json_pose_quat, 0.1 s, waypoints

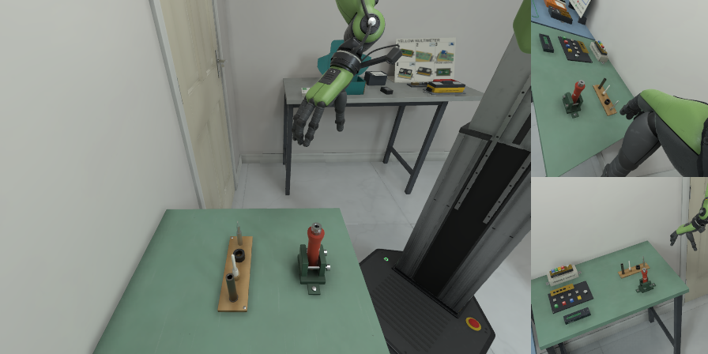R 407 -261 231, 0 0 -100, 100 0 0, 96, tips 15 -12 123, 21 106 124, 4 106 125, -13 107 122. Base. Camera 813 81 473, -47 -67 -57, -81 59 -2
{"arm": {"position": [0.407, -0.261, 0.231], "rotation": [0.000, -0.707, -0.707, 0.000], "gripper": 0.096, "thumb": [0.015, -0.012, 0.123], "index": [0.021, 0.106, 0.124], "middle": [0.004, 0.106, 0.125], "ring": [-0.013, 0.107, 0.122]}, "base": [0.000, 0.000, 0.000]}

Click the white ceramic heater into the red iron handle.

{"arm": {"position": [0.407, -0.261, 0.230]}, "base": [0.000, 0.000, 0.001]}
